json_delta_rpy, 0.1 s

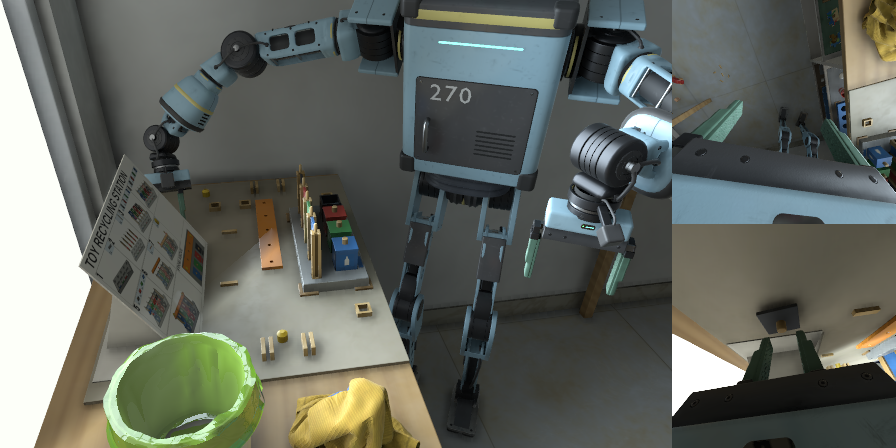R 340 -684 58, 46 35 -82, -61 79 0, 34. L 535 227 269, 0 0 -100, 0 -100 0, 110. Base. Camera 1264 110 771, -79 -30 -54, -35 94 1

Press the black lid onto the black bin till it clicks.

{"right": {"position": {"x": -0.1, "y": -0.1, "z": -6.1}, "rotation": {"roll": 0.0, "pitch": 0.1, "yaw": 0.3}}}
